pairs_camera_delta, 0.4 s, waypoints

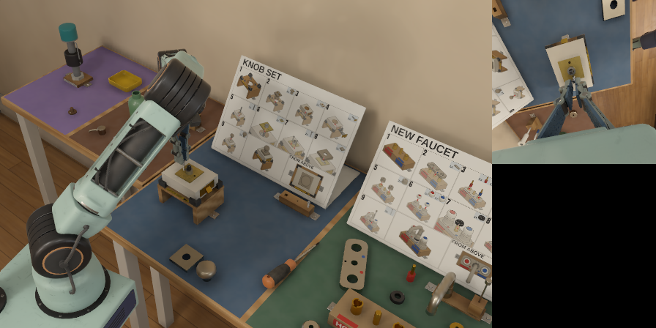R -171 -24 1535, -1 74 67, -62 52 -59, 8. Base. Camera 1963, 1 -75 -66

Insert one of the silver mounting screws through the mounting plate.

position x=-1 y=+6 z=+7 rotation rx=+0.1 ry=+0.0 rz=+0.0 grip=-7 | base forward=+0 left=-1 turn_left=+0.0
